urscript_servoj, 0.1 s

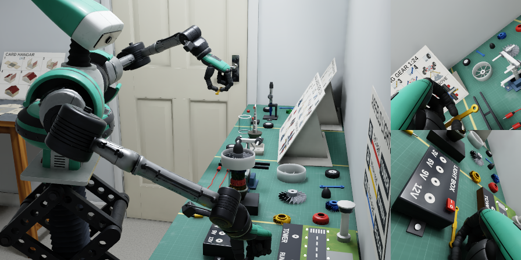R joints -57 105 35 80 145 -44 -88, 491 -450 1, 9 -6 -99, 53 85 0, 0, tips 17 39 106, 19 51 107, 6 44 68, -10 41 61, -21 40 55. L joints 110 70 -80 121 83 -76 37, 480 210 267, 0 -1 -100, -96 26 -1, 0, tips 17 -35 106, 19 -55 108, 7 -45 63, -10 -43 56, -22 -42 51. Torso joints 235. Base. Camera 354 -1382 617, 2 96 -29, 100 -3 -2
servoj([-0.9953, 1.8293, 0.6061, 1.3979, 2.5380, -0.7750, -1.5352]) # right
rq_move(255) # right
set_thumb([0.017, 0.039, 0.106]) # right
set_index([0.019, 0.051, 0.107]) # right
set_middle([0.006, 0.044, 0.068]) # right
set_ring([-0.010, 0.041, 0.061]) # right
set_little([-0.021, 0.040, 0.055]) # right
servoj([1.9210, 1.2274, -1.4032, 2.1087, 1.4420, -1.3198, 0.6523]) # left
rq_move(255) # left
set_thumb([0.017, -0.035, 0.106]) # left
set_index([0.019, -0.055, 0.108]) # left
set_middle([0.007, -0.045, 0.063]) # left
set_ring([-0.010, -0.043, 0.056]) # left
set_little([-0.022, -0.042, 0.051]) # left
set_torso([0.235])
set_base([0.000, 0.000, 0.0000])

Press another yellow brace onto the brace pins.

servoj([-1.0012, 1.8124, 0.6100, 1.3687, 2.5453, -0.8044, -1.5687]) # right
set_thumb([0.017, 0.041, 0.105]) # right
set_index([0.020, 0.049, 0.107]) # right
set_middle([0.006, 0.044, 0.069]) # right
set_ring([-0.011, 0.042, 0.061]) # right
set_little([-0.021, 0.040, 0.054]) # right
servoj([1.9212, 1.2257, -1.4035, 2.1079, 1.4415, -1.3204, 0.6530]) # left
set_thumb([0.018, -0.039, 0.104]) # left
set_index([0.020, -0.051, 0.104]) # left
set_ring([-0.010, -0.043, 0.055]) # left
set_base([0.000, 0.000, 0.0001])
